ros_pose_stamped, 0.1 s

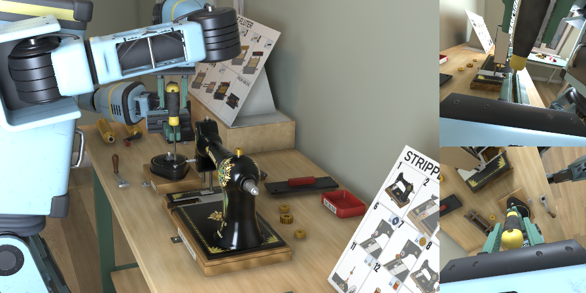R 341 54 230, 0 0 -100, -96 27 0, 43. L 342 54 142, -9 -99 -7, -100 9 0, 6. Base. Camera -50 -1450 696, 30 89 -35, 95 -32 0
right_pose: {position: {x: 0.3413, y: 0.0539, z: 0.2298}, orientation: {x: 0.605, y: -0.796, z: 0.000, w: 0.001}}
right_gripper: {position: 0.0435}
left_pose: {position: {x: 0.3418, y: 0.0541, z: 0.1423}, orientation: {x: 0.495, y: -0.540, z: 0.459, w: 0.503}}
left_gripper: {position: 0.0058}
base: {forward: 0.0000, left: 0.0000, turn_left: 0.000}

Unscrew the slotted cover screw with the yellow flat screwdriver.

right_pose: {position: {x: 0.3412, y: 0.0541, z: 0.2298}, orientation: {x: 0.454, y: -0.891, z: 0.000, w: 0.001}}
left_pose: {position: {x: 0.3417, y: 0.0541, z: 0.1422}, orientation: {x: 0.494, y: -0.540, z: 0.459, w: 0.503}}
left_gripper: {position: 0.0068}
base: {forward: 0.0000, left: -0.0001, turn_left: 0.000}
